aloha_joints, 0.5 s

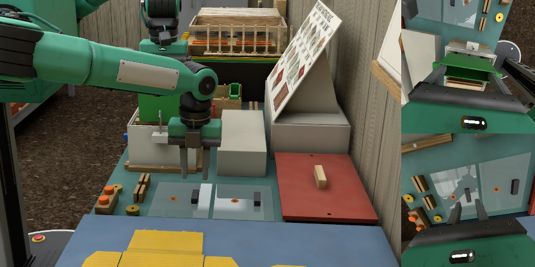R joints 108 61 -121 104 -85 73 -49, 557 -379 851, -1 1 -100, 100 -1 -1, 34. L joints 118 -10 -108 85 -59 72 -4, 467 -193 982, 0 0 -100, -100 0 0, 102. Torso joints 553. Base. Camera 652 -1400 1344, -8 93 -36, 100 8 0
[2.067, -0.169, -1.877, 1.484, -1.025, 1.260, -0.076, 0.93, 1.889, 1.066, -2.118, 1.823, -1.478, 1.278, -0.862, 0.31, 0.553, 0.000, 0.000, 0.000]

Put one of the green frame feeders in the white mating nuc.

[2.062, -0.169, -1.882, 1.494, -1.031, 1.251, -0.069, 0.96, 1.889, 1.066, -2.118, 1.823, -1.478, 1.279, -0.862, 0.31, 0.553, 0.000, 0.000, 0.000]
